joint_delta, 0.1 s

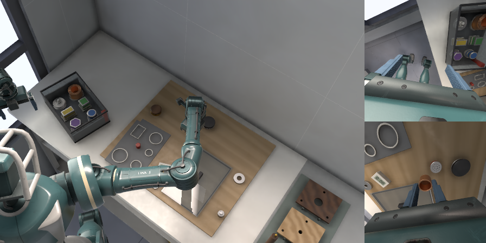R joints 67 116 -78 90 100 -81 -57, 204 -663 910, 0 -1 -100, 53 -85 0, 33. L joints 108 5 -91 75 -73 95 -109, 463 -42 1028, 0 0 -100, 0 -100 0, 110. Torso joints 336. Base. Camera -528 -288 2386, 46 -21 -86, -36 -93 3

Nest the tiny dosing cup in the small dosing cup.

R489463543550487481592497 B500500500
